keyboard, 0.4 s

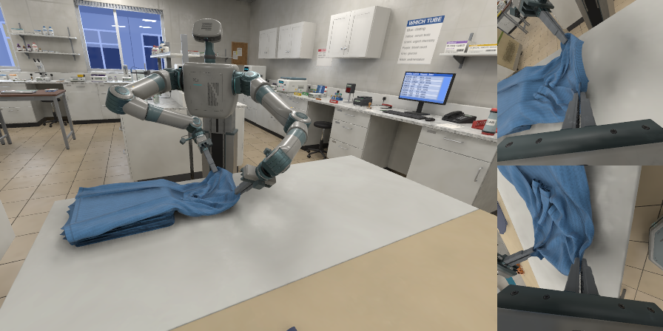R -149 484 1090, 46 76 -45, -13 56 82, 4. L -22 480 875, -51 72 46, 85 39 34, 4. Base. Camera 555, 1 38 92, 100 -4 0

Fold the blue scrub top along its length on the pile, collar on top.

R> d4 f14 w1 k1 q4 j4 L> d3 f15 w2 k4 e10
